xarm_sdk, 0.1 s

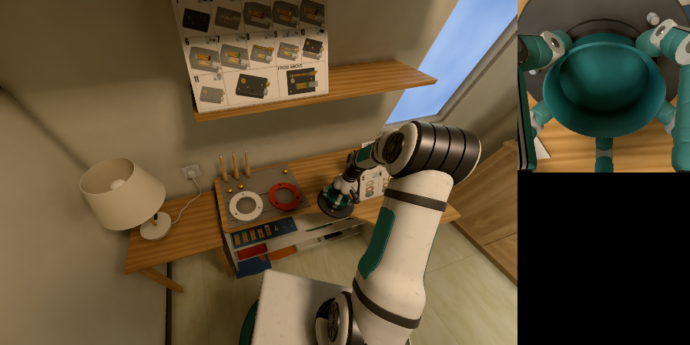R 592 -74 55, 1 0 -100, 59 81 0, 88, tips 0 -52 146, 50 -16 146, 31 42 146, -30 42 146, -50 -16 146. Camera 19 202 817, 64 13 -75, 20 -98 0
arm.set_servo_cartesian([592.2, -73.5, 54.6, 180.0, 0.3, 144.0])
arm.set_gripper_position(474)
arm.move_thumb(0.0, -52.1, 146.3)
arm.move_index(49.5, -15.6, 146.2)
arm.move_middle(30.5, 42.2, 146.3)
arm.move_ring(-30.1, 42.4, 146.3)
arm.move_little(-49.6, -15.5, 146.1)

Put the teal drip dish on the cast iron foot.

arm.set_servo_cartesian([592.0, -74.3, 55.0, 179.9, 0.4, 144.0])
arm.set_gripper_position(395)
arm.move_thumb(0.0, -39.4, 143.9)
arm.move_index(31.4, -8.3, 142.2)
arm.move_middle(17.6, 25.7, 142.2)
arm.move_ring(-17.6, 25.4, 141.5)
arm.move_little(-32.5, -7.1, 142.2)
